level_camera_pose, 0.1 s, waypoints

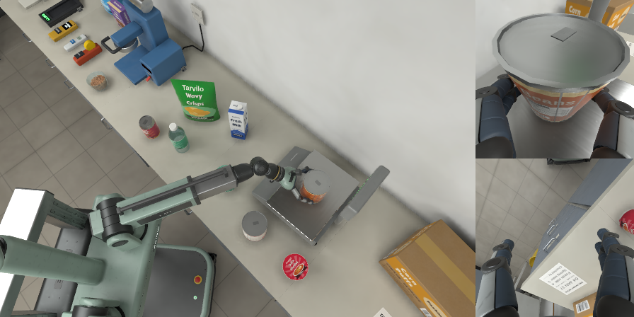R 105 1158 -133, 0 100 0, 10 0 100, 126, tips 0 -75 146, 12 74 147, -12 74 147. L 230 1185 421, 86 48 -18, -21 0 -98, 99, tips 0 61 145, 12 -55 147, -12 -55 147. Camera 1338, -5 90 42, 100 6 0
R526789217500600500510500600126t500500500i500500500m500500500 L558796355586548482479500402099t500500500i500500500m500500500

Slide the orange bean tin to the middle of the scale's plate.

L548792358586548481479500402126t500514500i500482500m500483500
